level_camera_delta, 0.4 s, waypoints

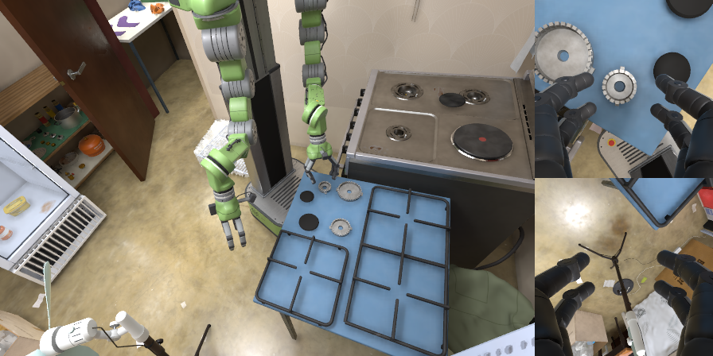R -230 772 414, -3 93 -37, 38 -33 -87, 69, tips 18 -43 147, 18 42 147, -18 42 147, -18 -42 147. L 81 872 700, 6 92 -38, -99 0 -14, 63, tips 18 40 147, 18 -39 147, -18 -39 147, -18 39 147. Base. Camera 1659, -12 76 63, 99 16 0

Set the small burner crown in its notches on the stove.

R500500500500500500501t500499499i500500500m500500500r500500500 L508520487499496500501t500500500i500499500m500499500r500500500 B500500500
